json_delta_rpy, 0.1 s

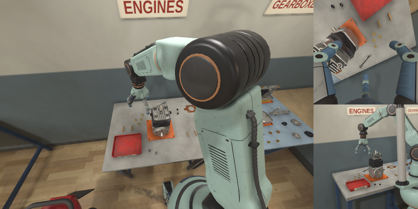R 465 232 256, 0 0 -100, 90 44 1, 123, tips 0 -70 147, 60 35 147, -60 35 147. Base. Head -8 50. Camera 48 199 744, 64 -9 -77, -14 -99 0

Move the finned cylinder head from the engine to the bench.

{"arm": {"position": {"x": -4.0, "y": -10.2, "z": 14.8}, "rotation": {"roll": -0.4, "pitch": 0.2, "yaw": -4.2}}}
